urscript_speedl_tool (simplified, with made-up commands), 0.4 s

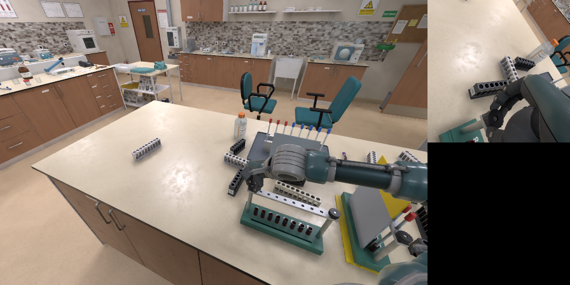R 135 472 400, 0 100 0, -27 0 96, 19, tips 15 29 124, 24 64 125, 6 62 125, -10 43 56, -22 42 51. Base. Head -29 35. Camera 658, 0 58 81, 100 0 0

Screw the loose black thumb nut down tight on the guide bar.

speedl(in_tool([0.000, -0.003, 0.003, 0.00, 0.00, 1.98]), a=5)
rq_move(243)
set_thumb([0.000, 0.000, 0.000])
set_index([0.000, 0.000, 0.000])
set_middle([0.000, 0.000, 0.000])
set_ring([0.000, 0.000, 0.000])
set_little([0.000, 0.000, 0.000])
set_base([0.000, 0.000, 0.000])
set_head([0.00, 0.00])
